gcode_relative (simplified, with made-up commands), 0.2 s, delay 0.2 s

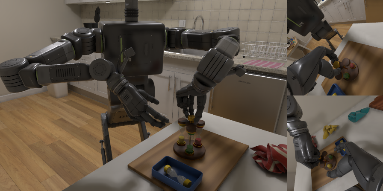R 456 -28 175, -10 83 -55, 95 -9 -31, 80, tips 15 -1 124, 24 94 125, 7 94 125, -10 40 66, -22 39 60. L 471 85 150, -1 1 -100, 100 3 -1, 25, tips 16 -25 124, 24 -65 125, 7 -67 125, -10 -43 56, -22 -42 51. Base. Camera 1036 -265 463, -89 28 -35, 30 95 0

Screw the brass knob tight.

T1 G91 G1 X0.0 Y0.4 Z0.0 A0.0 B0.0 C0.0 S80.3
T2 G91 G1 X0.5 Y0.6 Z0.3 A0.1 B-0.4 C25.2 S32.0
T2 M100 (ring) 0.1 -0.1 1.1
T2 M100 (little) 0.0 0.1 1.7
